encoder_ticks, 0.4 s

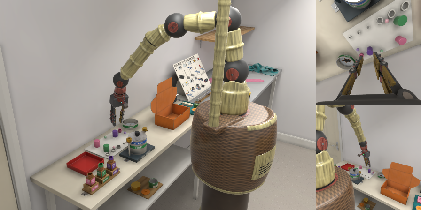R joints -29 13 76 52 -22 28 56, 603 267 120, 27 -5 -96, 14 99 -2, 35. Torso joints 373. Base. Camera -751 1131 913, 69 -60 -40, -65 -76 1
1715,2196,2910,2644,1796,2367,2682,35,373,0,0,2048

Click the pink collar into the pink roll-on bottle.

1818,2404,2764,2544,2037,2516,2646,35,373,0,0,2048
